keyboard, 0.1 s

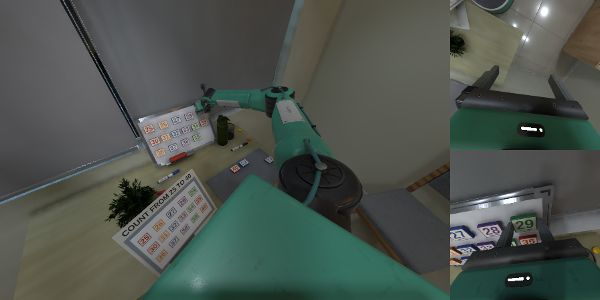R -156 513 867, -40 71 57, 82 0 57, 51. L -663 184 -175, 0 100 0, -64 0 -77, 110. Base. Head -50 45. Camera 1488, 0 71 70, 100 0 0

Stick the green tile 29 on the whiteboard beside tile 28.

R> w1 x9
